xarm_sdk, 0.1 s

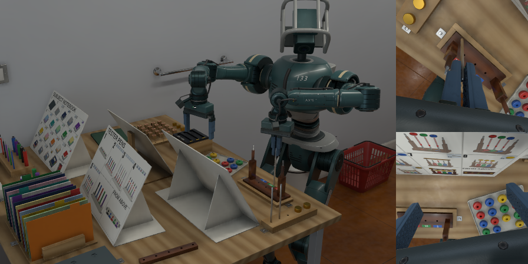R 592 -96 267, -1 0 -100, 0 -100 0, 110. L 464 168 219, 2 1 -100, 24 -97 -1, 5. Base. Camera 1906 1060 994, -69 -61 -38, -66 75 -1
right.set_servo_cartesian([592.3, -95.9, 267.0, -179.9, 0.3, 0.0])
right.set_gripper_position(850)
left.set_servo_cartesian([463.8, 168.3, 218.7, -179.5, -1.1, 14.1])
left.set_gripper_position(40)
base.move(0.0, 0.0, 0.0)

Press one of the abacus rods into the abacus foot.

right.set_servo_cartesian([592.3, -96.0, 266.5, -179.9, 0.3, 0.0])
left.set_servo_cartesian([426.7, 128.5, 212.7, -179.7, -0.6, 14.0])
left.set_gripper_position(0)
